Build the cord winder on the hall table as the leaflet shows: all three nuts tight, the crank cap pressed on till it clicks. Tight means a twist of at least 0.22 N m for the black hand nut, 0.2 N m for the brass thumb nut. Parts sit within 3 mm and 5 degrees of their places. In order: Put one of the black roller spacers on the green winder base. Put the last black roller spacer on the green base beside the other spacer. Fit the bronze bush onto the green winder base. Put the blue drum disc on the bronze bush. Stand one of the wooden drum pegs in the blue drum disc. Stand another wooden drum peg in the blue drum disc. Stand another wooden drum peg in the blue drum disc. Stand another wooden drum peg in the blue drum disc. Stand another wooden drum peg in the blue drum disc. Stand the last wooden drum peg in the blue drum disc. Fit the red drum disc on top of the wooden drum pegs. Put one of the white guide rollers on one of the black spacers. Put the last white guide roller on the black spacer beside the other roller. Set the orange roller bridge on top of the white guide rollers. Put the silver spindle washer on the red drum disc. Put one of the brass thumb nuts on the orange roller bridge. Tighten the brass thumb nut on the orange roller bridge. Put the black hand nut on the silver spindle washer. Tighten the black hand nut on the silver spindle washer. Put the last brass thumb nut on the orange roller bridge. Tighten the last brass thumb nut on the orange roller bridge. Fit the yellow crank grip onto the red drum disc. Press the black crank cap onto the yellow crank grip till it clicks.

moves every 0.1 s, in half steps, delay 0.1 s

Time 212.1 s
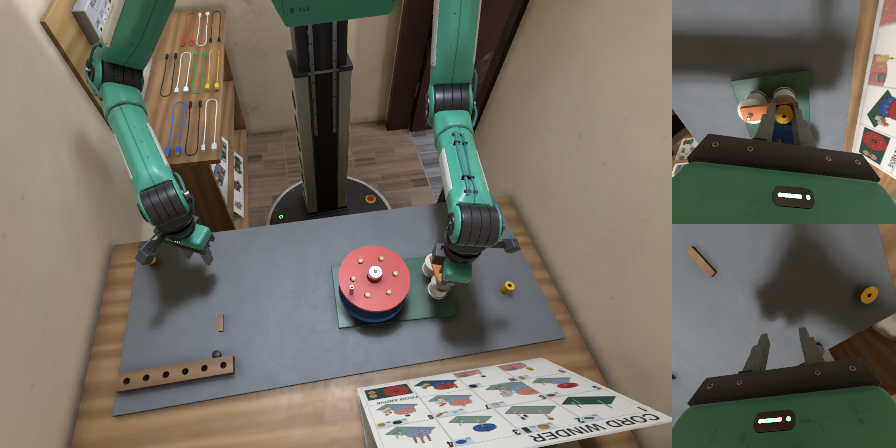C557 R416697351501600499405501531044e371630434 L558689334500600500461500408025e568643427

L502498502500614500500
L502498502500616500500
L502498502500616500500
L502498502500616500500
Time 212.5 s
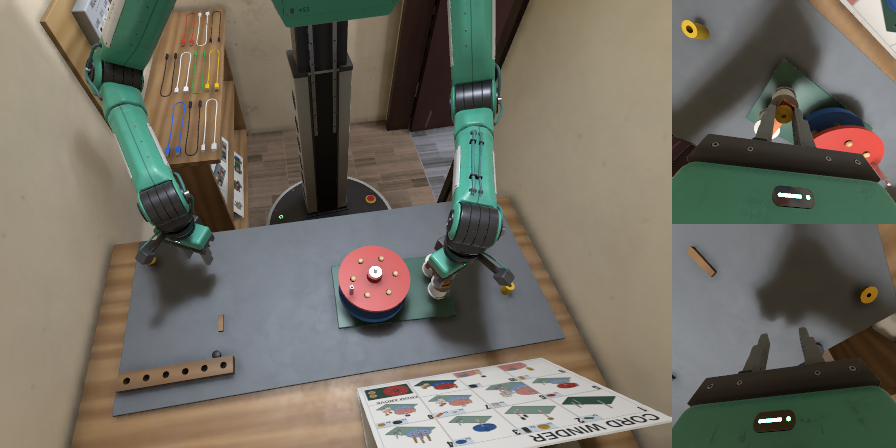C557 R416697351501600499405501531044e371630434 L558689334500600500406500467025e581640425

L502498502500614500500
L502498502500614500500
L502498502500614500500
L502498502500610500500
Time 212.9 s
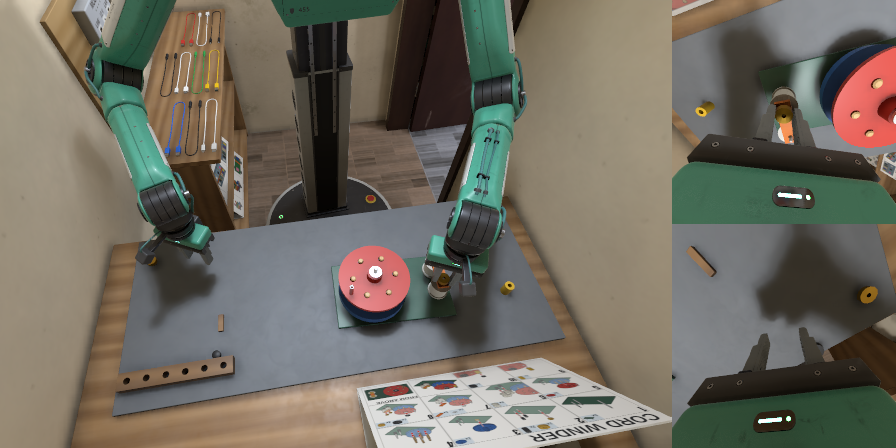C557 R416697351501600499405501531044e371630434 L558688333500600499412500547025e591635422

L504498502500590500500
L504498502500562500500
L504498502500534500500
hold
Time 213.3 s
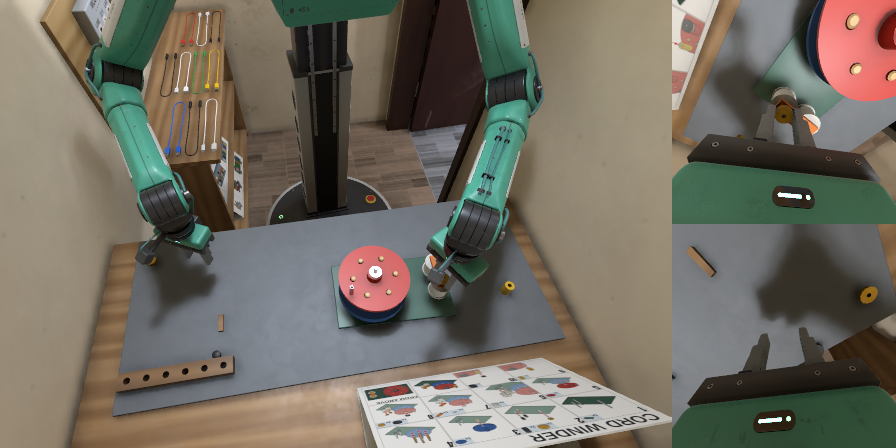C557 R416697351501600499405501531044e371630434 L558688333500600499444500583025e596631420

hold
hold
L504498502500480498510
L504498502500454498500
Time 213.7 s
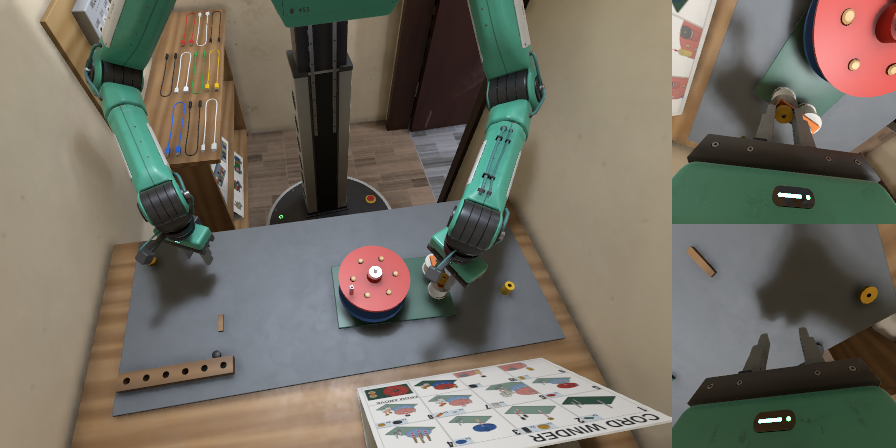C557 R416697351501600499405501531044e371630434 L558688333500600499440501580029e596631420

L502498502500424500500
L500500502500402500500
L500500502500390500500
L500498504500388500500
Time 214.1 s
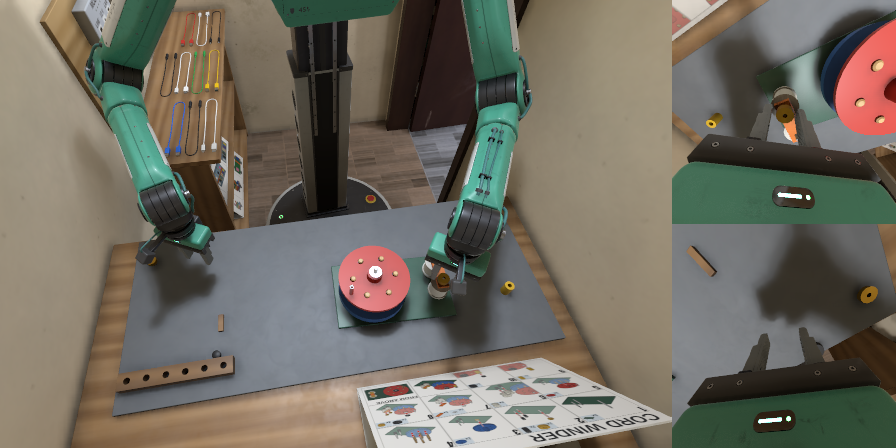C557 R416697351501600499405501531044e371630434 L558689334500600500404500527035e588636422

L502498502500386500500
L502498502500384500500
L502500502500386500500
L500498502498388498500e449514508
